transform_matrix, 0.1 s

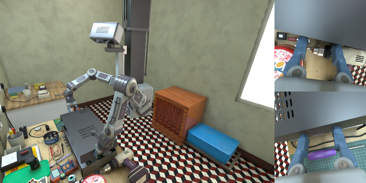R 415 -251 138, -16 68 -72, 98 22 0, 45. L 303 247 140, 11 -47 -88, -98 -22 0, 45. Base. Camera 397 866 758, -41 -83 -38, -90 43 4
right matrix: -0.154 0.976 -0.155 0.415 0.701 0.218 0.678 -0.251 0.696 -0.005 -0.718 0.138; gripper: 0.045
left matrix: 0.194 -0.975 0.108 0.303 -0.854 -0.222 -0.471 0.247 0.483 -0.001 -0.876 0.140; gripper: 0.045
base: 0.000 0.000 0.000

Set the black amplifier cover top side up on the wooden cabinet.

right matrix: -0.155 0.975 -0.162 0.414 0.690 0.224 0.689 -0.243 0.707 -0.005 -0.707 0.139
left matrix: 0.191 -0.975 0.114 0.304 -0.843 -0.222 -0.490 0.239 0.503 -0.002 -0.864 0.142
